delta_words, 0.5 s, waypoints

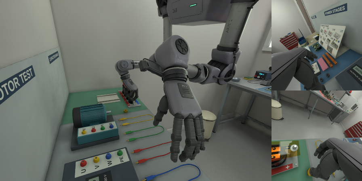R -30 389 802, -20 98 7, 89 21 -41, 37, tips 15 21 124, 23 73 125, 5 73 125, -11 40 66, -27 37 59. L 79 224 245, -19 98 -7, -26 1 96, 96, tips 15 12 123, 26 -105 124, 5 -106 125, -16 -106 122, -40 -102 103. Base. Camera 499, 1 39 92, 100 -2 0

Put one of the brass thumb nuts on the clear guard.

R left 29 down 59 near 26 tipnear 5 cw 5 tipright 11 open 3t500499500i500502500m500501500r500500500l500500500 L right 0 tipaway 0 B500500500
